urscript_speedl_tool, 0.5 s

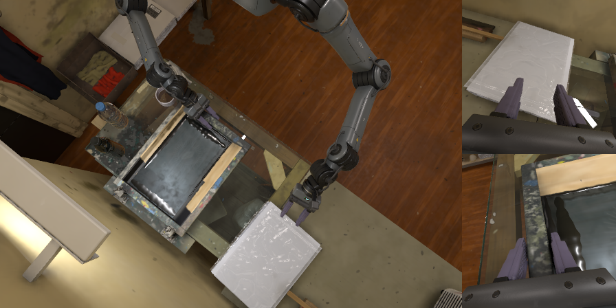R -77 1178 330, 59 67 -45, -61 0 -79, 40. L 213 1056 -55, -41 57 -71, -86 0 50, 50. Base. Camera 1967, 0 99 16, 100 0 0

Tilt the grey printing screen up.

speedl(in_tool([0.031, 0.002, -0.029, 0.06, 0.00, 0.06]), a=5) # right
rq_move(255) # right
speedl(in_tool([0.000, 0.000, 0.000, 0.00, 0.00, 0.00]), a=5) # left
rq_move(118) # left
set_base([0.000, 0.000, 0.000])
